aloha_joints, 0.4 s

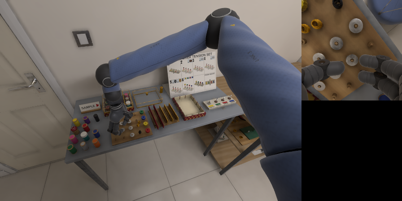R joints 101 -1 -107 110 -70 4 43, 545 204 42, 0 1 -100, -92 39 0, 23, tips 0 -23 159, 15 22 160, -15 22 160. Torso joints 658. Base. Head 4 43. Camera 139 5 658, 72 5 -69, 7 -100 0
[1.771, -0.010, -1.868, 1.927, -1.218, 0.078, 0.755, 0.15, 0.000, -0.023, 0.159, 0.015, 0.022, 0.160, -0.015, 0.022, 0.160, 0.658, 0.000, 0.000, 0.000, 0.073, 0.755]

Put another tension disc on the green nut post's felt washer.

[1.749, -0.014, -1.895, 1.922, -1.201, 0.050, 0.750, 0.15, 0.000, -0.023, 0.159, 0.015, 0.022, 0.160, -0.015, 0.023, 0.160, 0.658, 0.000, 0.000, 0.000, 0.072, 0.754]
